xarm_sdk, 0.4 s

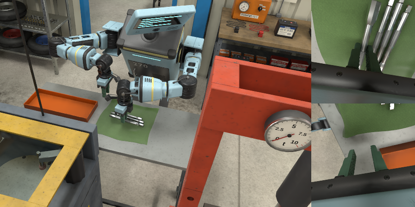R 384 -170 72, -1 0 -100, 100 0 -1, 34. L 519 -11 40, -1 0 -100, -99 13 1, 14. Base. Camera 1513 352 1072, -74 -15 -65, -26 96 8
right.set_servo_cartesian([383.9, -169.9, 71.8, -179.7, -0.1, 90.1])
right.set_gripper_position(262)
left.set_servo_cartesian([519.3, -10.8, 40.3, 179.7, -0.1, -97.3])
left.set_gripper_position(107)
base.move(0.0, 0.0, 0.0)

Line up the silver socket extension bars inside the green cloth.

right.set_servo_cartesian([383.6, -169.8, 71.9, -179.7, -0.1, 90.1])
left.set_servo_cartesian([520.5, -10.5, 16.0, 179.9, -0.1, -97.3])
left.set_gripper_position(0)
